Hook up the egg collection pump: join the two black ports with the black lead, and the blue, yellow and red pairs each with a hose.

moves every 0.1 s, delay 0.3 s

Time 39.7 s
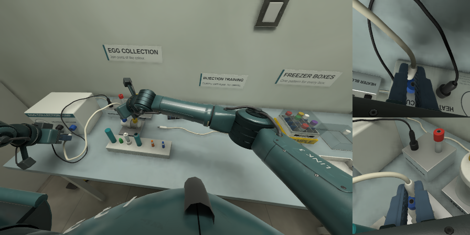C544 R439593353435557550561499579011e545561297 L386608326501582557400500502012e367554222

R497507494 L494499507501500500500e498493506
R497510495 L493499509e497489508
R498510497 L494499509
R500509499 L496499509
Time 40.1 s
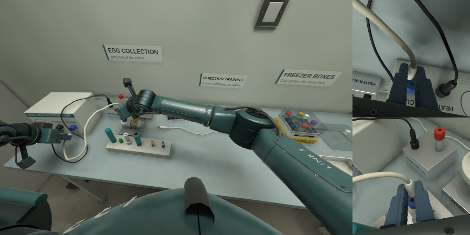C544 R439595352435557549560500580011e545562296 L385607327501582557400500502012e367553223

R500508500499500499500 L499500508
R500508500 L500500507
R500509500 L500500508501500500500
L500500507
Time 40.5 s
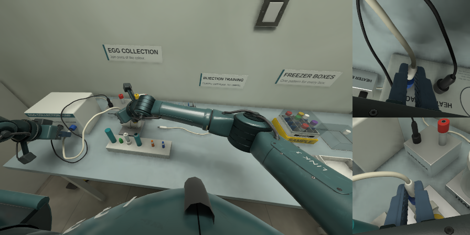C544 R438598351434557549560500580011e544564296 L383607330501582557400500502012e366550226

hold
hold
L500500501
L501500495
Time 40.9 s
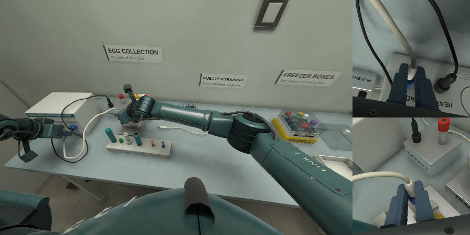C544 R438599351434557549560500580011e544564296 L383607331501582557400500502012e365550229

R501505500 L503500491
L505501487
L508501486
L507501491
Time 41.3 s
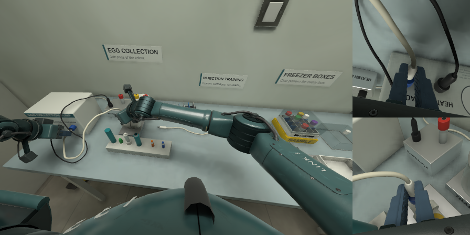C544 R438599351434558549560501580011e544564295 L383607330501581558400500502012e366550227

L505501496
L502501498499500500500
hold
hold
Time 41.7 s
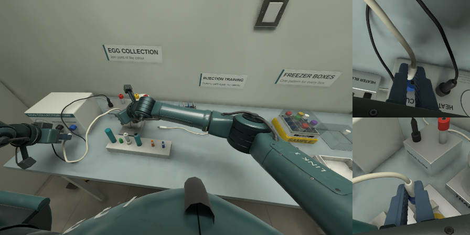C544 R438599351434557549560500580011e544564296 L386608326501581558400500502012e366550223

hold
L495500505
L492500508
L492500509
L494500507
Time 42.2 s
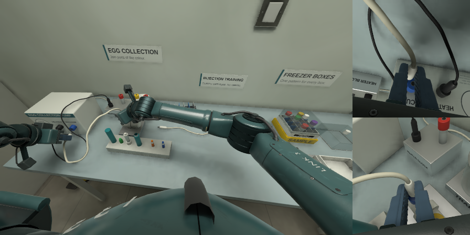C544 R438599351434557549560500580011e544564296 L386608326501582558400500502012e366550223

L496500506
L499499506
L499499506
L499500504
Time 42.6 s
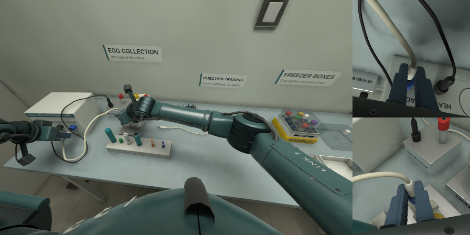C544 R438599351434557549560500580011e544564296 L383607329501582557400500502012e366550226

L498501504
L498502504
L499502504
L500502504
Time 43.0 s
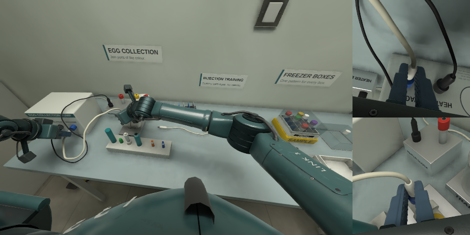C544 R438599351434557549560500580011e544565296 L382607331502582557400500503012e365549228

L501502504501500500500e500503501
L501501504
L501499504
L500499505
L500500507
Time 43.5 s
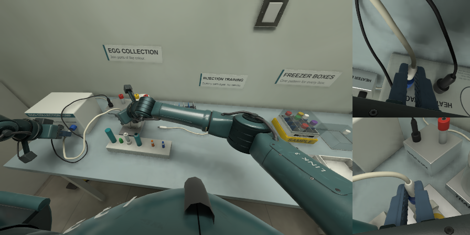C544 R438599351434557549560500580011e544565296 L383607331501582558400500502012e366550227

L500500508
hold
L500501507
hold
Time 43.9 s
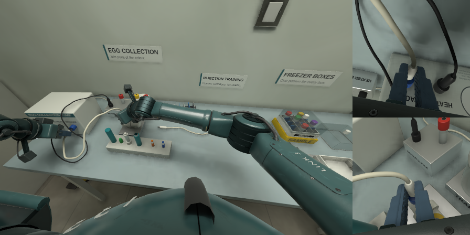C544 R438599351434557549560500580011e544564296 L383607331502582557400500503012e365549228

hold
R502511500498501498500
R503518501497501496500
R503525501496501495500 L499501505
R504529501495501495500e495502498
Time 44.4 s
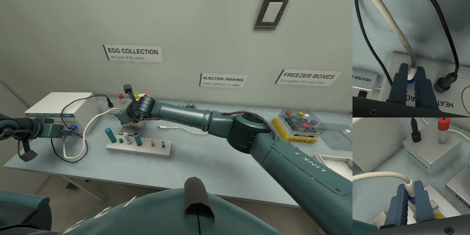C544 R438599351434557549560500580011e544565296 L382607332502582557400500503012e365549229

R505528501
R505526501495501494500
hold
hold
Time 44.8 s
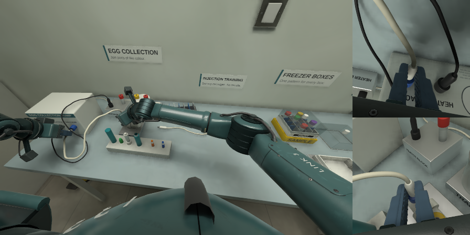C544 R438601352434557549560500580011e543565296 L382608332502582557400500503012e365549229

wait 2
R503519501496501496500 L500500507
R502513502497501497500 L500499510502500500500
R500507502498500498500 L501498512
R499501502500500499500 L501497514504500500500
R499500502500500500500
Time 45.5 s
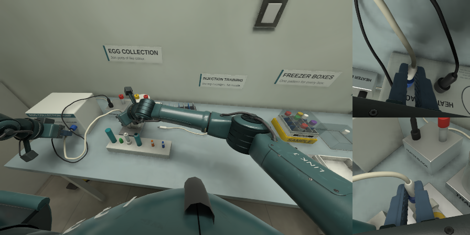C544 R438601352434557550560500580011e543565296 L382607332501582557400500503012e365549230

L501496513
hold
L501496513504501500500
hold
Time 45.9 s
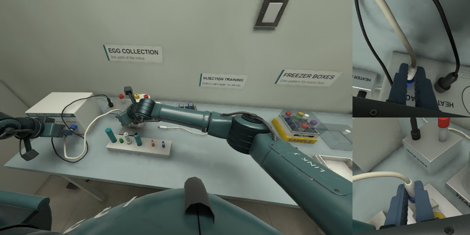C544 R438601352435557550560499580011e544565296 L383607332501582557400500502012e365549230

R499500502
L501497513
R499501501 L501497516
R500501501499500500500 L501498518
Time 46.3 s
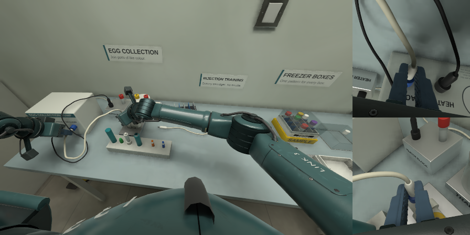C544 R438601351435557549560499580011e544565296 L383607333501583556400500502012e365549230

L501498518
L501498516504500500500
hold
hold
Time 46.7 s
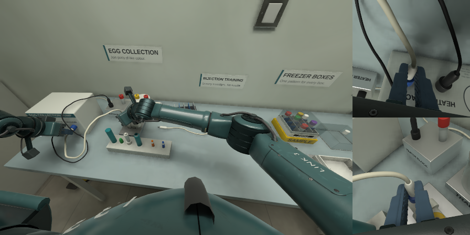C544 R438601352435558549560500580011e544565296 L383608334502583556400500502012e365549232

R500500500500500500500 L500499507502500500500e500503500
R499499500 L499501499500500500500
R500499500 L499501497
R500499500501500500500
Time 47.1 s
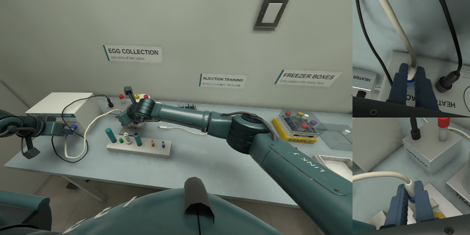C544 R438601352435558549560500580011e544565296 L383608334501583556400500502012e365548232

hold
L500501498499500500500
hold
R500499500500500501519 L499501498499500500519
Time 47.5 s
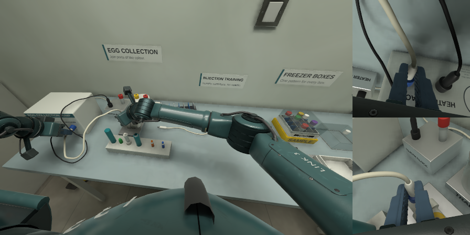C544 R438601350435558549560499580011e544565295 L383607333501583556400500502012e365549230

R500499500500500500500 L500501499
L500500501500500500500
hold
R502501499 L500498500
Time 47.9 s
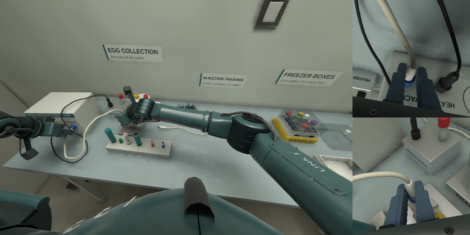C544 R438600351435557549560499580021e544564296 L383608332502583556400500502025e365549230

R508495495 L500491495
R517487490 L501483490
R529479486499499497500 L507474487501498500500
R539476485498498494500 L516467489501495500500e502505490
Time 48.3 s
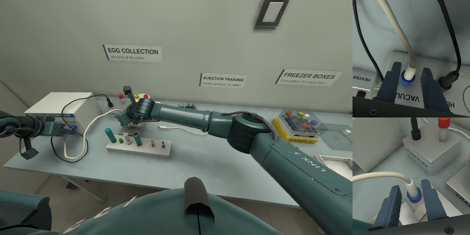C544 R439600350435558549560499580030e545564296 L383606332502583556400500502031e366549229

R550474489496497490500 L529464497500490500500e499500510
R558475493495496487500 L541465506500487500500e496492531
R562475496494495485500 L549466512500485500500e496483550
R563476496493495484500 L551467514501483501500e499478562
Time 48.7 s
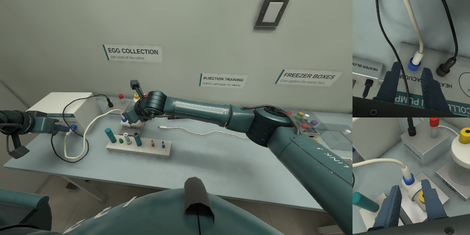C544 R452592345438562547559497581030e556561298 L387595328499582557400501497031e366551225

R564478496493495483500 L553472515501482501500
R566483496493494482500 L555481514501481500500
R568494496492494480500 L557494514500478499500
R570504496491494478500 L558505514500476500500e542469585
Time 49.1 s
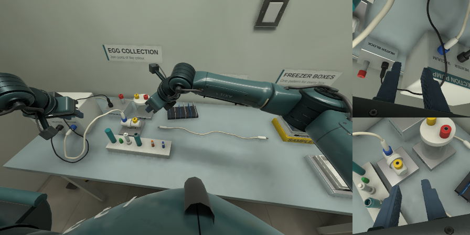C544 R481580343452579537552492585030e578544297 L410580333484582555404500472031e366542251

R571511496491493477500 L560512514501476500500e556475582
R572513496491493477500 L561513514501476500500e567483574
R573514495491494477500 L561513513501475500500
R573514496490494477500 L561513513501475500500e577495552
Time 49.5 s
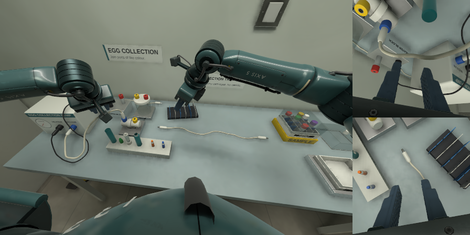C544 R509580341475594524542489590030e589537292 L434581339467582546418500443031e383529285

R573513496490494477500 L562514512501476499500e581487539
R573512496491493477500 L561516512501477500500e582484527
R572512496491493477500 L557521511501478500500e579497519
R570513497491494477500 L552529510501480499500e570515513
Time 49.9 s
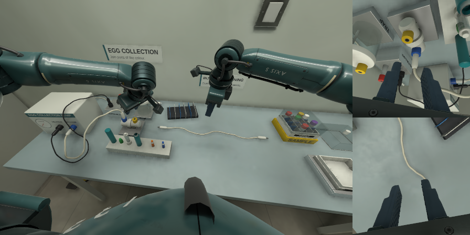C544 R539586338505599509530490595030e597534288 L459587344452582532444499417031e415526308

R566520498492495479500 L546539509500483499500e560531508
R561528498493495481500 L540543508500486500500
R556536497493495483500 L531537506500489500500
R550539498494496485500e505511497 L521526504501493499500
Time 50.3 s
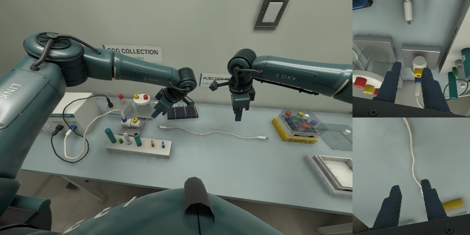C544 R568591337535594499519494598030e602534284 L481598349445582516471500404031e445530314

R537533498496497489500 L510513502501497499500
R525523499498498492500 L503505501
R513512500499499496500
hold
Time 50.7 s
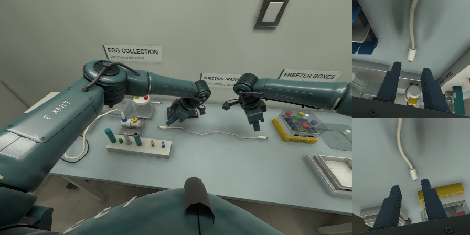C544 R589606336554584493512500599030e604538283 L490609350443582510483500401031e458540313

hold
hold
hold
hold
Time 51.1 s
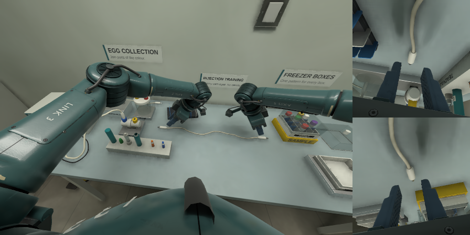C544 R593609336557582493511500599030e604540283 L490610350444582510483500402031e458540313

R499499500
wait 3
R506507499500501500496 L494506501500500500496
R513514498500502500492 L488513502500501500494
R519521497500503500500 L483519502
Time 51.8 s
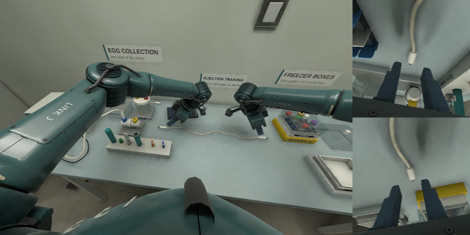C544 R592609336557582493511500599030e604540283 L490610350444582510483500402031e458540313

R520523497500503500500 L482520501499502500500
R515522498 L486519501
R508518499 L492516501
R503513500501500500500 L497512501
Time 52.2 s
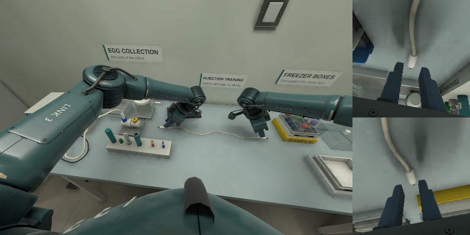C544 R599617335557582491515500599022e606543281 L484616351444582511481500402025e454543314

R501508500 L499508500
R500504500
L501504500500500500500
hold
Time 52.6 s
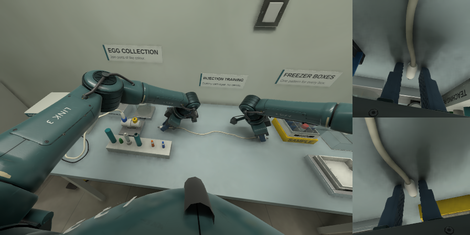C544 R601622335557582492515499599022e607546281 L482621352444582511481500402025e453546314

R500505500500500500477 L501503500499500500476
hold
hold
R501505501500500501500
hold
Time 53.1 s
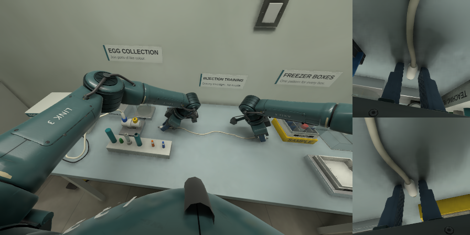C544 R601622334558581491516500599018e606546282 L482621352444582512481501402014e454546314

hold
hold
hold
R501498501 L500498499
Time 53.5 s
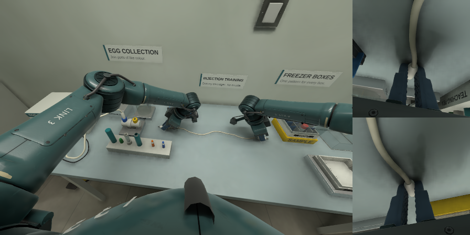C544 R601622334557581491516500599011e606546282 L482621352444582512481500402012e453546314

R500489501 L500491499
R495475501501500503500 L499479500500499498500
R487465501502500505500 L497469500501498496500
R474462501502501511500 L495466502503496492500
R461464501503501516500 L492468503504494488500
R450466502504502521500 L489471503504492484500
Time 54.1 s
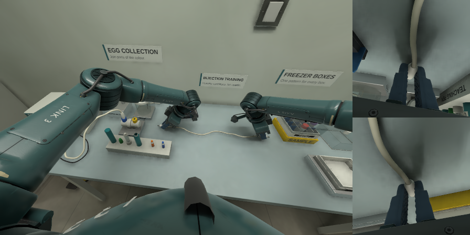C544 R600615334555583492516499599011e608542279 L482615352445583511481500402012e449541314

R443467502505502524500 L487473504505491481500
R440468502506502525500 L487474505506490479500
R440470502506501524500 L487474505506489478500
R438475502505501524500e496496503 L486475506506489478500
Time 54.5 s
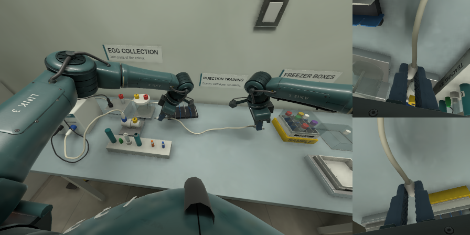C544 R582600335533594496518498598011e610537278 L478602353461591512491509401012e433532314

R436481502504502523500 L485476506506490479500
R434488503504502522500 L484478506506490479500
R433492503505501521500 L482479507506490479500
R433495502505501521500 L480482508506490478500e456504474
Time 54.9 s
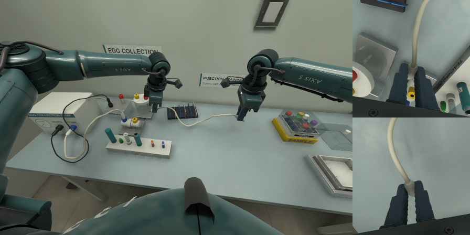C544 R557588336499600504521497598011e608535279 L473591355489598516511518402012e412529308

R433495502505502520500 L479483508506490478500
R433495503505502520500 L478484508506490478500
R432496503505501521500 L478484508506490479500
R433494503504501521500 L477483508506490479500
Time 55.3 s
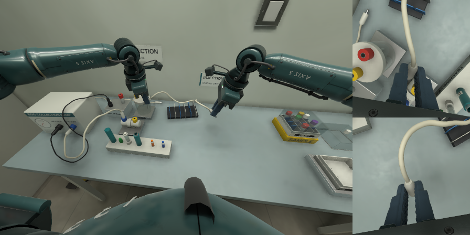C544 R529586338469595511524497597011e603540284 L465583358516595525530520407012e394531297

R434495502504502520500 L478483508506490479500
R435498503505502519500 L477487509506490478500
R436503503505502518500 L476491509506490478500
R441509503504501516500 L475499508505491480500
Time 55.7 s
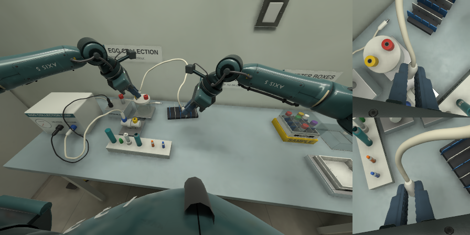C544 R500583339444581517527498596011e593547290 L455575361540584538549515414012e381536285

R447513502503501513500 L477506507505492483500
R460512502503501510500 L481509506504494487500
R474509502502501506500e483510503 L487509504503496491500
R489506502501501503500e492503502 L493506502
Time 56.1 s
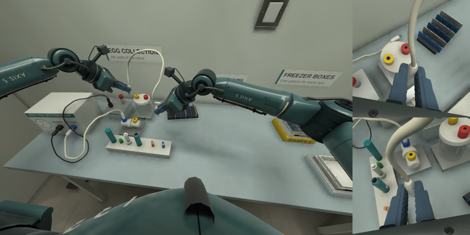C544 R474585340427564522529500596011e581557294 L445573365556566550563505423012e374541273

L498503501500499499500
hold
hold
R500500500
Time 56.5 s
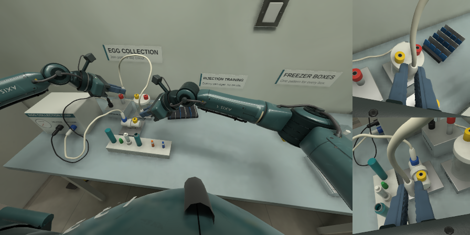C544 R465588340422558524530500595011e576559295 L440576366560557556568500426012e372543270

hold
hold
hold
hold
R494502506 L503501509
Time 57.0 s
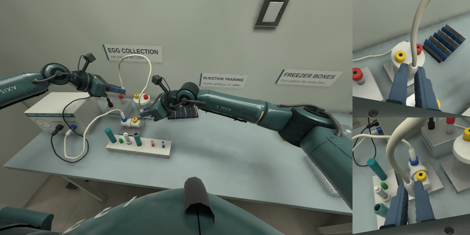C544 R465588340422557525530500595011e576559295 L440576366560558555568500427012e372543270

R487504513 L505502518
R480507519 L507504527e513499525
R477508521 L508504531
R477508518 L510505529501500500500
R480509514500500500500 L511507522
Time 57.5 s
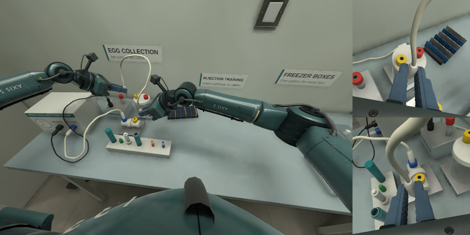C544 R461589344422558525530500595011e570560296 L442576371560558555568500426012e375543276

R487506508 L508505513
R494503503 L504502506
hold
hold
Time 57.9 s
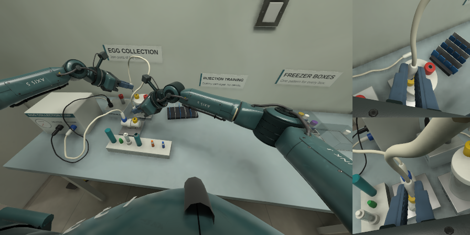C544 R452593351422558524530500596011e559562297 L446579382560557555567500426012e381544284

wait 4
R501500500
hold
hold
hold
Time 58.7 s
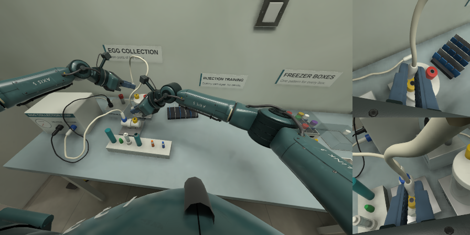C544 R452593351422558524530500595011e559562297 L447579383560557556568500426012e381544285

R499503497 L502503498
R498506495 L504506496
R498508495 L504509495
R499509496 L503509495499500499500
R500509498 L502509497
